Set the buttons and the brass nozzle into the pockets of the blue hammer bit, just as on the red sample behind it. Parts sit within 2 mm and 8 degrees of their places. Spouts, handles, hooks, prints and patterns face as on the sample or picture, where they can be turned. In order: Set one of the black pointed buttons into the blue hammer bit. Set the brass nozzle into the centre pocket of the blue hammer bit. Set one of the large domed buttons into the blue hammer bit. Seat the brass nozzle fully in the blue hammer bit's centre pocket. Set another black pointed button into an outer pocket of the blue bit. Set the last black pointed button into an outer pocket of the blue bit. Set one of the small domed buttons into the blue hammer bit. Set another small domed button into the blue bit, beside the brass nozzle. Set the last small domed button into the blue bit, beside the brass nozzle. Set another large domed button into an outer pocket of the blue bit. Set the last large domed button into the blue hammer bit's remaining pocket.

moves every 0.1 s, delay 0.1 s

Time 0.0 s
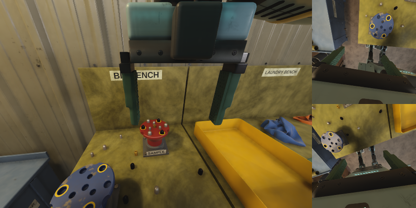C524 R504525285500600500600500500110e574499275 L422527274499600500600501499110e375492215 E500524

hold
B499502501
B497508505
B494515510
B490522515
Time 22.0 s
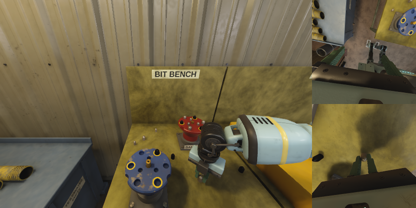C524 R541614316500600500579500438018e606539280 L422528274499600500600501499110e375492215 E500524

R485455498
R476453497e484475503
R469457496e477475506
R462462494e473478508
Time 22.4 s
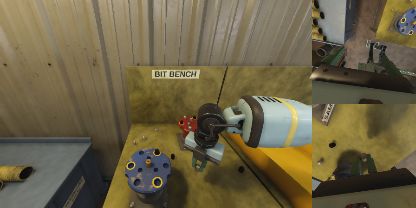C524 R534595315500600500579500438018e602530280 L422527274499600500600501499110e375492215 E500524

R457466493e469480509
R454472492e464483510
R455478493e463486509
R461487494e468490507
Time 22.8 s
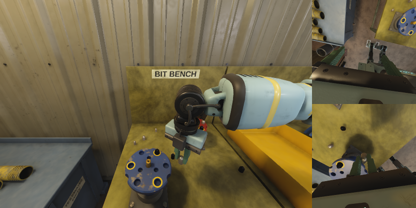C524 R513581312501600500579499439018e584520285 L422527274499600500600501499110e375492215 E500524

R470494495
R484500497
R495504499
R500504500
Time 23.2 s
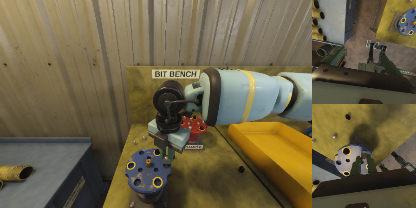C524 R505580311501600500579500438018e577519287 L422527274499600500600501499110e375492215 E500524

R501503500
hold
hold
hold
R500504499
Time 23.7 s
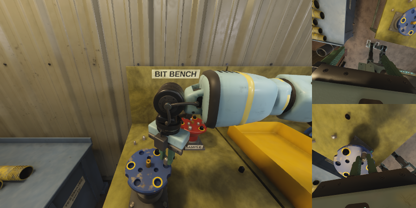C524 R505581311500600500579500438018e577519287 L422527274499600500600501499110e375492215 E500524

R499507499
R499509499
R500509500
R500511500
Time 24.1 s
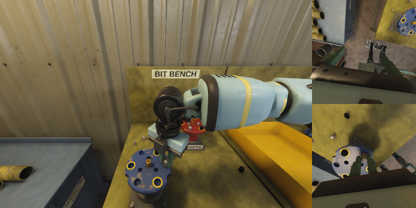C524 R505584310500600500579500439018e577521288 L422527274499600500600501499110e375492215 E500524

R501515500
R501520500
R501517500
R502514500500500500500
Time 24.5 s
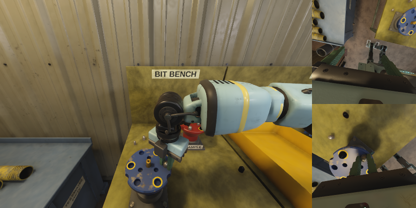C524 R505587310500600500579500438018e578523289 L422527274499600500600501499110e375492216 E500524

hold
hold
R501507500
R500502500499500500510
R500501500500500500508
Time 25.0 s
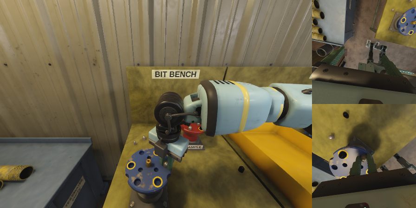C524 R505587310500600501579500438018e578523289 L422528274499600500600501499110e375492216 E500524

R500501500
R500501500500500500500
R499499500
R498490500e498492497
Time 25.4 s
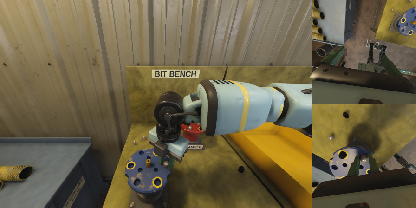C524 R505587310500600500579500438026e578523288 L422527274499600500600501499110e375492215 E500524

R495480500
R482476499
R468480499500500500474
R466492500
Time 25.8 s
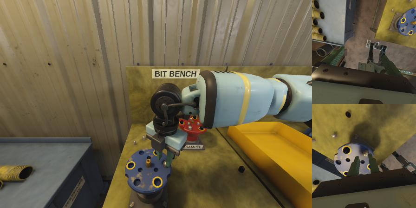C524 R500579310500600500579500438026e570518288 L422527274499600500600501499110e375492215 E500524

R473503500
R485507500
R495506500
R500504501
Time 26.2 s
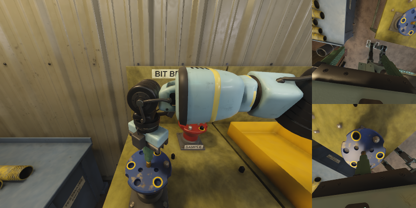C524 R490579310500600500579500438000e563519289 L422527274499600500600501499110e375492215 E500524

R501503500
R501505500
R500509500
R501513500
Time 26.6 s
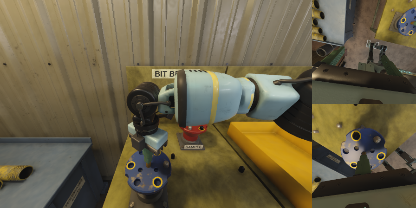C524 R490581310500600500579500438000e564520290 L422527274499600500600501499110e375492215 E500524

R501518500e501505502
R502522500e501505502
R502525500499500499500
R503525500
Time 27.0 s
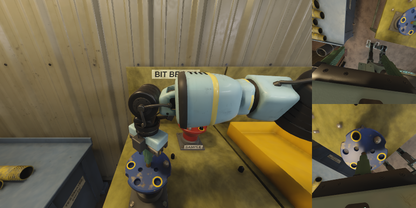C524 R490582311499600501579502438000e564520290 L422527274499600500600501499110e375492216 E500524

R503523500
R503521500
hold
hold
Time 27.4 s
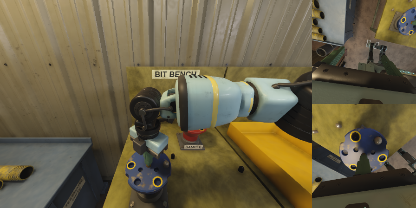C524 R490584311498600501578502438000e565521290 L422527274499600500600501499110e375492216 E500524

R501510500
R500500500
R501492500
R505486501
R518489502
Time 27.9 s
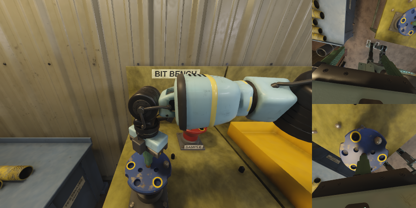C524 R491581310500600500579500438000e565519289 L422527274499600500600501499110e375492215 E500524

R531497505500500500533
R544504508
R551508509e544505492
R553511509e545506489
